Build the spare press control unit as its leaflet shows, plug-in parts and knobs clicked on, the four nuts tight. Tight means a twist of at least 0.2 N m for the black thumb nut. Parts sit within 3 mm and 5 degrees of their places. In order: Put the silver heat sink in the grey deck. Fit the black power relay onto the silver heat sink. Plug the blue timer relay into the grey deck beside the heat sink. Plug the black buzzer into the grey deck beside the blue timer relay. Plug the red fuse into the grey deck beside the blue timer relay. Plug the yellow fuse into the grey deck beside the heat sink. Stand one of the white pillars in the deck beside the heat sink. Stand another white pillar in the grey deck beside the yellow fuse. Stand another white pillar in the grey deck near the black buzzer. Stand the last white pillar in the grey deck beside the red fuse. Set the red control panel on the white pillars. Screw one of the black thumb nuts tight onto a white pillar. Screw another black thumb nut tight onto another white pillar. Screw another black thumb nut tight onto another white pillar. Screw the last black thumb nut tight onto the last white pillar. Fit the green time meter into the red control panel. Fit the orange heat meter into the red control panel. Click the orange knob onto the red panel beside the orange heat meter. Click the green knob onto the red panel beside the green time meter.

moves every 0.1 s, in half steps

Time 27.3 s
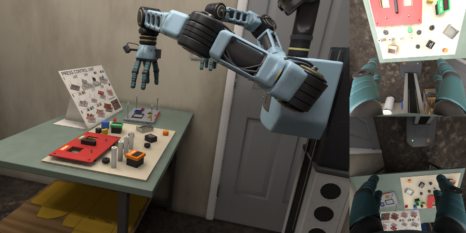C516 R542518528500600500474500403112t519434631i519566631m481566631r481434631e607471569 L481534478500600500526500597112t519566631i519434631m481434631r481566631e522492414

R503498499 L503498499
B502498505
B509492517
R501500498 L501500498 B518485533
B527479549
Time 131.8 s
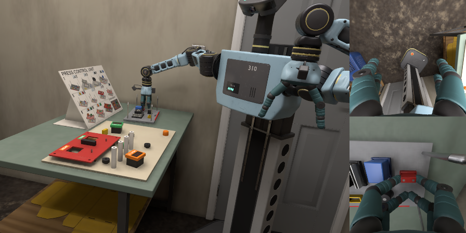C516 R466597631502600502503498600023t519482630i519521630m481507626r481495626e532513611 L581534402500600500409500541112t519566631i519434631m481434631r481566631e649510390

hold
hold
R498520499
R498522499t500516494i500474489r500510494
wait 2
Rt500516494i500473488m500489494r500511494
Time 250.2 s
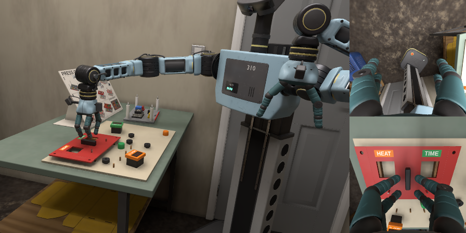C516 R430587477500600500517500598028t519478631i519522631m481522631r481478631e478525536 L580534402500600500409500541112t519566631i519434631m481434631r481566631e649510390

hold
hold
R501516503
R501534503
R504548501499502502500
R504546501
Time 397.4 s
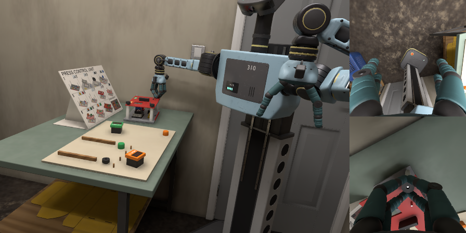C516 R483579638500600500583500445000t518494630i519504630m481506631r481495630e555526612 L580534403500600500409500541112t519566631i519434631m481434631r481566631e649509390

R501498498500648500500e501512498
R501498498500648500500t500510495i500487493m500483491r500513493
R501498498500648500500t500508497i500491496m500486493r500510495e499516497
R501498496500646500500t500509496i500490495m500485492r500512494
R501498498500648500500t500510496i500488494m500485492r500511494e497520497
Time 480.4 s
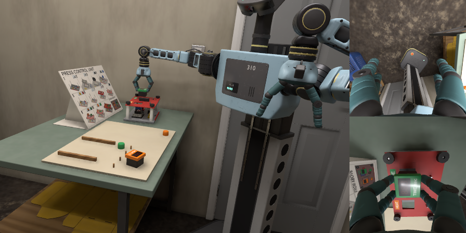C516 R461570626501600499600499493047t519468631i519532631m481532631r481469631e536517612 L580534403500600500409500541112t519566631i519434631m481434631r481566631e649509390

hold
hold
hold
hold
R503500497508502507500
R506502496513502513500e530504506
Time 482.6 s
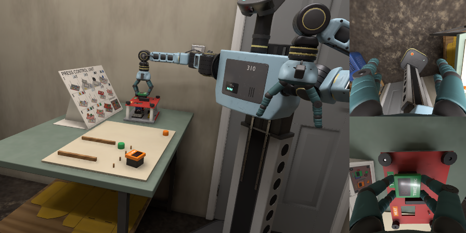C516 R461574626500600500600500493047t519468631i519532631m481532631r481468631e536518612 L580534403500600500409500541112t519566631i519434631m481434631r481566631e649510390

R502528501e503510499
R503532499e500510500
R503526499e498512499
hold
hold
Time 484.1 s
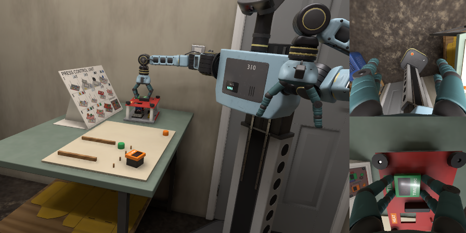C516 R461580626500600500600500493054t519464631i519535631m481534631r481465631e536520612 L580534403500600500409500541112t519566631i519434631m481434631r481566631e649509390

Ri500505500m500509500r500492500
Rt500499500m500506500r500494500
Rm500502500
Rm500499500r500499500
Rm500497500r500502500
Rr500503500
hold
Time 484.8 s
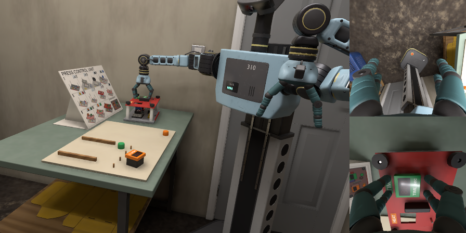C516 R461580626500600500600500493065t519459631i519541631m481542631r481458631e536520612 L580534403500600500409500541112t519566631i519434631m481434631r481566631e649509390

hold
R503476499t500498500i500502500m500501500r500500501
R502454494500498500500r500499500
R504438468500486500500r500499500
R509440434500470500500
R512454399500454500500e518498502
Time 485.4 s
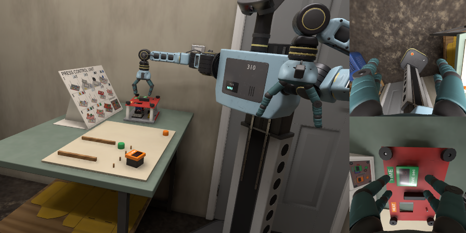C516 R461572621500600501600500500069t519457631i519542631m481542631r481457631e537518613 L580534403500600500409500541112t519566631i519434631m481434631r481566631e649509390

R515468379500444500500
R515480366498438499500
R516486362499436497500
R517490360499434497500e483500501
R517492360499434497500e473502498
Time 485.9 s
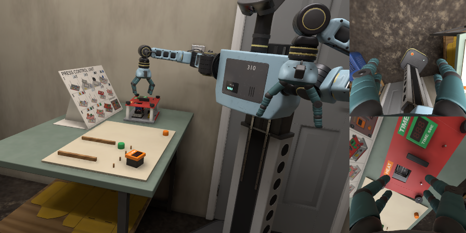C516 R464567597499600501593500537069t519457631i519542631m481542631r481457631e538517613 L580534403500600500409500541112t519566631i519434631m481434631r481566631e649509390

R517494360496434499500e464506494
R516494362496434499500e454502493
R516496362498434499500e443502487
R516496362498436499500e432500484
R517498360498436499500e422500476
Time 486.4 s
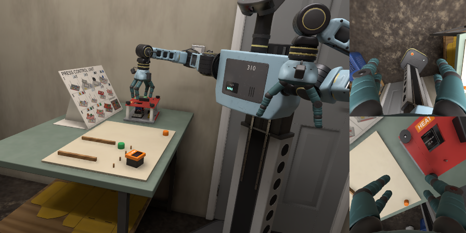C516 R467566565499600501561499579069t519457631i519542631m481542631r481457631e528517611 L580534403500600500409500541112t519566631i519434631m481434631r481566631e649509390

R517498360498436499500e411498469
R517498360498434499500e406498460
R517498360498434499500
R517500360496434499500
R517502360496434499500
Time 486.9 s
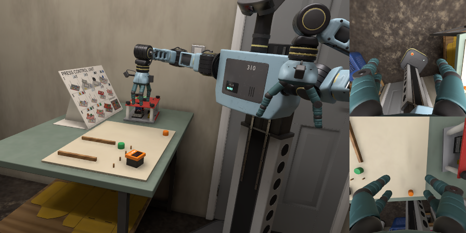C516 R470566536500600501518499598069t519457631i519542631m481542631r481457631e508517602 L580534402500600500409500541112t519566631i519434631m481434631r481566631e649509390

R519504361498436499500
R519506361498436499500
R518510363498436499500
R516512362498434499500
R516514362497434501500e430500382
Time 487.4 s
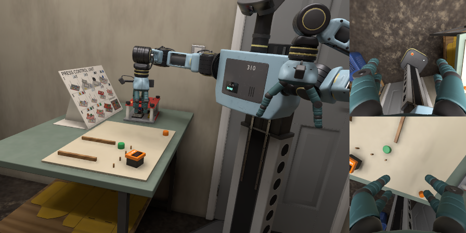C516 R473567507500600501472499596069t519457631i519542631m481542631r481457631e487517581 L580534402500600500409500541112t519566631i519434631m481434631r481566631e649509390

R516518362496434501500e440502375
R518522363496436501500e452500372
R517526365497436501500
R517530365497438501500
R516536368497438501500
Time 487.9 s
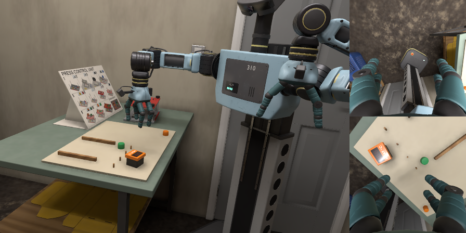C516 R476571480500600501435499576069t519457631i519542631m481542631r481457631e477518554 L580534402500600500409500541112t519566631i519434631m481434631r481566631e649510390

R516546375496442501500
R514554387496446501500
R511556415496460501500
R507552446497474501500
R504536476497486501500
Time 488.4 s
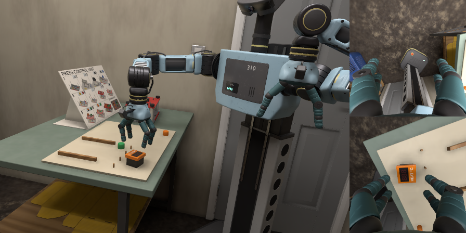C516 R479583456501600501411500545069t519457631i519542631m481542631r481457631e478523532 L580534402500600500409500541112t519566631i519434631m481434631r481566631e649510390

R501520492
hold
hold
hold
hold
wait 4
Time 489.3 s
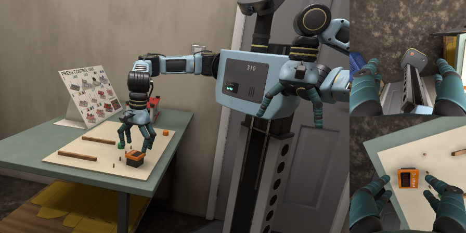C516 R479585454501600500409500542069t519457631i519542631m481542631r481457631e478524531 L580534402500600500409500541112t519566631i519434631m481434631r481566631e649510390

R499516504
R499534504499500502500
R499546504
R501546504
R501532504
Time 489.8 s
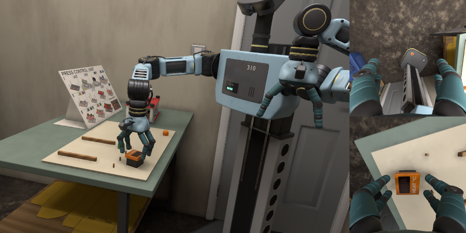C516 R479592455500600500409500542069t519457631i519542631m481542631r481457631e479526531 L580534402500600500409500541112t519566631i519434631m481434631r481566631e649510390

hold
hold
hold
hold
Rt500513500i500488500m500488500r500512500
hold
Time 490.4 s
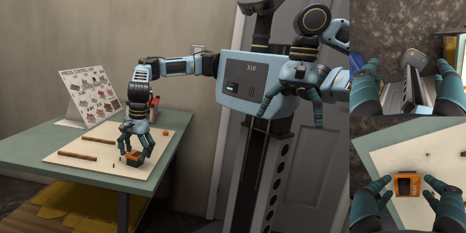C516 R479594455500600500409500542064t519460631i519540631m481541631r481459631e479527531 L580534402500600500409500541112t519566631i519434631m481434631r481566631e649510390

Rt500507500i500494500m500493500r500507500
Rt500507499i500488498m500488498r500512498
Rt500516496i500474493m500475493r500525493
Rt500525493i500463487m500463487r500536487
R499492502t500522494i500467489m500468489r500532489
R499482502t500519495i500470490m500471491r500529491
R499472502t500517496i500473492m500474493r500526493
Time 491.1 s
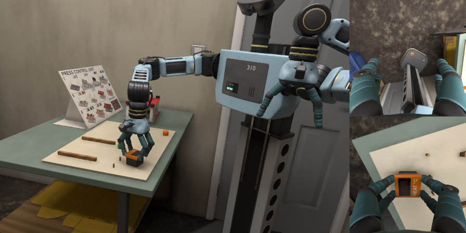C516 R479593455500600500409500542047t519469630i519532631m481531631r481468631e479527531 L580534402500600500409500541112t519566631i519434631m481434631r481566631e649510390

R501466503t500515497i500475493m500476494r500524494
R501464503t500514497i500476494m500477494r500522494
R502464501i500477494m500478494r500521495
R501470503t500513497i500478494m500479495
hold
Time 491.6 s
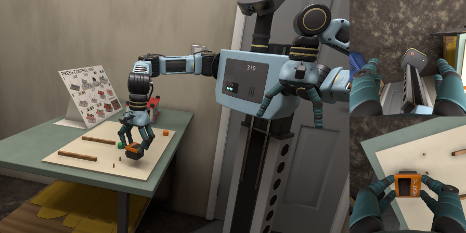C516 R479586455500600500409500542047t519469630i519532631m481532631r481468631e478524531 L580534402500600500409500541112t519566631i519434631m481434631r481566631e649510390

Ri500478495r500520495
hold
hold
R499484521500510500500
R496466545500524500500
R489446577500542500500
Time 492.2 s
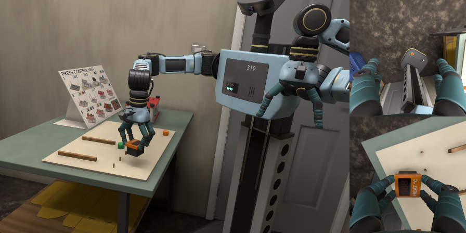C516 R478583457500600500412500547047t519469630i519532631m481532631r481468631e478523534 L580534402500600500409500541112t519566631i519434631m481434631r481566631e649510390

R486434601500554500500
R484430617500562500500
R484430625503568499500
R483436629503572499500
R482440631503574499500e528476619
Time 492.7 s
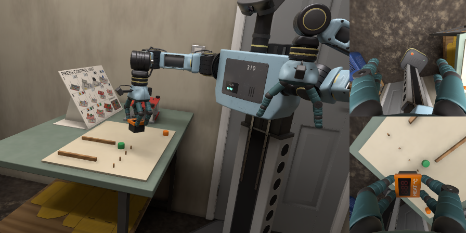C516 R475569480499600499440500580047t519469630i519532631m481532631r481468631e478518557 L580534402500600500409500541112t519566631i519434631m481434631r481566631e649510390

R483446635503574499500e538480620
R483452640503576499500e548484615
R483460642503576499500
R483470642503578499500
R482478644503580499500
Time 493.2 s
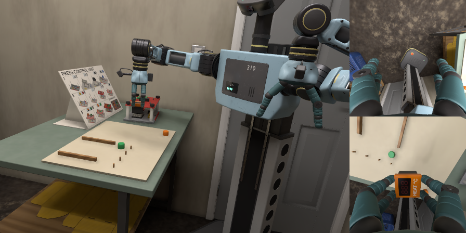C516 R471559509499600499491501600047t519469630i519532631m481532631r481468631e489515583 L580534402500600500409500541112t519566631i519434631m481434631r481566631e649510390

R482486644503580499500
R481492645503580499500
R481498645503580499500
R481502645503580499500
R481502645503580499500e589510557
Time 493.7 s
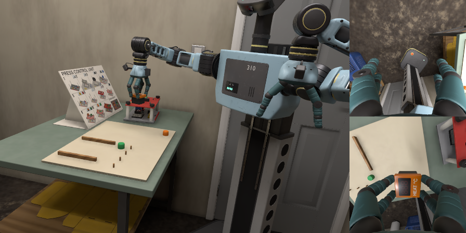C516 R467558536500600500543500590047t519469630i519532631m481532631r481468631e508517602 L580534403500600500409500541112t519566631i519434631m481434631r481566631e649510390

R482504644504580499500e586510545
R482504644504582501500e582512533
R484506644504582501500e573508528
R483508646502580501500e565506521
R483512646502580501500e556504516
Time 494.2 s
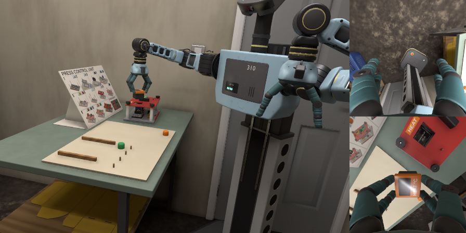C516 R462559569500600500589500546047t519469630i519532631m481532631r481468631e525519610 L580534403500600500409500541112t519566631i519434631m481434631r481566631e649510390

R482516644502578501500e544500513
R483526633504574501500e534502507
R487536616504564501500
R491548577502544501500
R497552541
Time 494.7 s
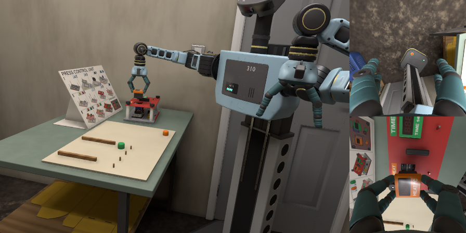C516 R459565595501600501600499498047t519469630i519532631m481532631r481468631e532519612 L580534403500600500409500541112t519566631i519434631m481434631r481566631e649510390

R502540513502508501500
hold
hold
hold
hold
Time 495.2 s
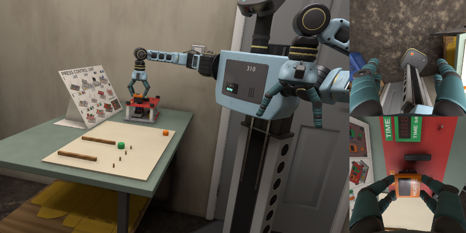C516 R459571597501600501600499495047t519469630i519532631m481532631r481468631e533519612 L580534403500600500409500541112t519566631i519434631m481434631r481566631e649510390

hold
hold
R503498499
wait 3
R503500497506500506500
R504502495513500513500
R506504494515500513500
R506504496511498510500
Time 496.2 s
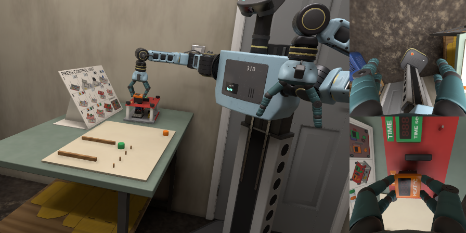C516 R459571596496600507600505495047t519469630i519532631m481532631r481468631e535519612 L580534403500600500409500541112t519566631i519434631m481434631r481566631e649510390

R505504497
R503504497501500503500
R505504497
R503502497498500499500
R502502501492500493500
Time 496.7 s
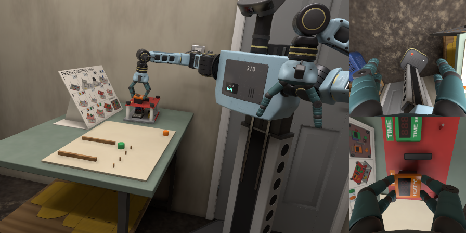C516 R460572596493599509600507496047t519469630i519532631m481532631r481468631e537518612 L580534403500600500409500541112t519566631i519434631m481434631r481566631e649510390

R497504503487500489500e482510496
R496506507487500489500
R496510505490500492500
hold
hold
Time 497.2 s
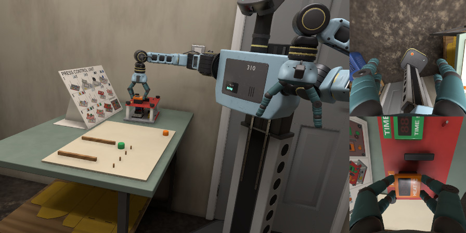C516 R459574596500600501600500495047t519469630i519532631m481532631r481468631e534520612 L580534403500600500409500541112t519566631i519434631m481434631r481566631e649510390

R502498501
hold
hold
R502514501
R502526501
R502532501
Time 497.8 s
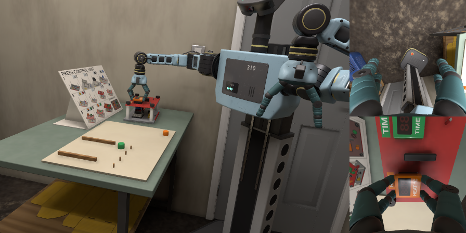C516 R459576597500600501600500495047t519469630i519532631m481532631r481468631e534520612 L580534403500600500409500541112t519566631i519434631m481434631r481566631e649510390

R502526501
hold
hold
R503500499
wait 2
Rt500507499i500489498m500489498r500510498
Rt500499500i500499500m500499500r500499500
Rt500498500i500502500m500502500r500498500
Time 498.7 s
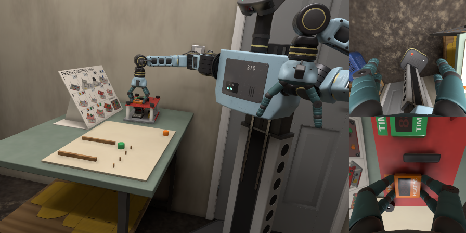C516 R459580597500600501600500495050t519467630i519533631m481533631r481466631e534520612 L580534403500600500409500541112t519566631i519434631m481434631r481566631e649510390

Rt500496500i500504500m500504500r500496500
Rt500492500i500508500m500508500r500493500
Ri500508500m500508500r500493500
Ri500505500m500505500
Rr500498500
hold
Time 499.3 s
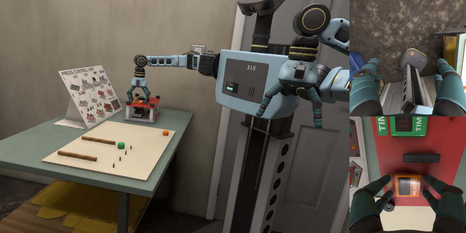C516 R459580597500600501600500495066t519459630i519541631m481541631r481459631e534520612 L580534403500600500409500541112t519566631i519434631m481434631r481566631e649510390

hold
R502478501
R503454497500498500500
R514436477500490500500e502498501
R525434449500480500500e508504501
R538454422501468498500
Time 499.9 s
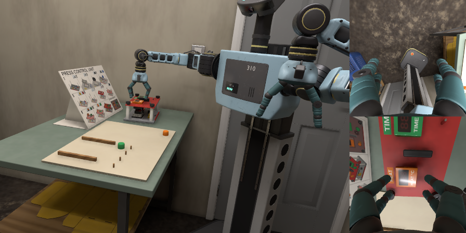C516 R460571593500600501600500500066t519459630i519541631m481541631r481459631e535519612 L580534403500600500409500541112t519566631i519434631m481434631r481566631e649510390

R543480407501462498500
R540510416501466498500
R531524439498474499500
R520522466
hold
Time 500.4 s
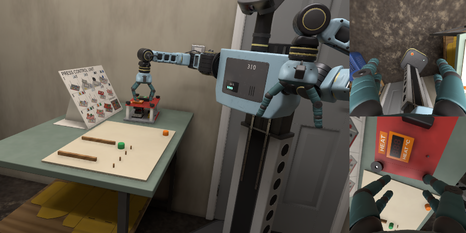C516 R467571578499600502598500521066t519459630i519541631m481541631r481459631e536519612 L580534402500600500409500541112t519566631i519434631m481434631r481566631e649509390

hold
R503500499
hold
hold
B500500496
B501500486
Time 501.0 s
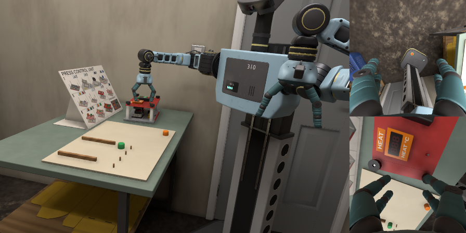C516 R468572579500600501598500521066t519459630i519541631m481541631r481459631e536519613 L579534403500600500409500542112t519566631i519434631m481434631r481566631e649509390

B502500471
B503500456
B504500443
B505500433
B505500427
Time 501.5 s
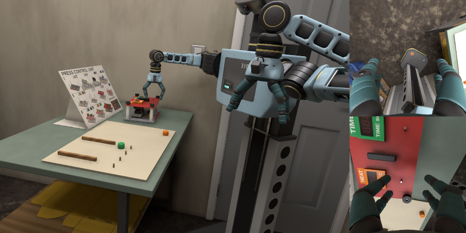C516 R482572600500600501600500502066t519459630i519541631m481541631r481459631e553519620 L559534406500600500419500558112t519566631i519434631m481434631r481566631e628509382

B505500424
B505500426
B505501431
B504501440
B504500452
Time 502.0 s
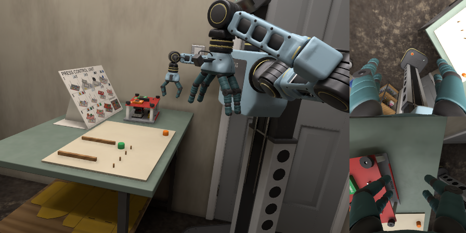C516 R506572623500600501598500478066t519459630i519541631m481541631r481459631e580519625 L533534417500600500435500576112t519566631i519434631m481434631r481566631e593509376

B503500466
B501500482
hold
hold
hold
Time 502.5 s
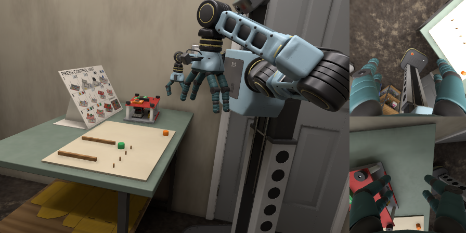C516 R511572627500600501596500474066t519459630i519541631m481541631r481459631e587519626 L529534419500600500439500579112t519566631i519434631m481434631r481566631e584509376

hold
hold
R478498497500502500500t500508500i500493500m500493500r500508500
R450498492t500504500i500495500m500495500r500505500
R413496488500506500500t500513499i500480498m500480498r500520498
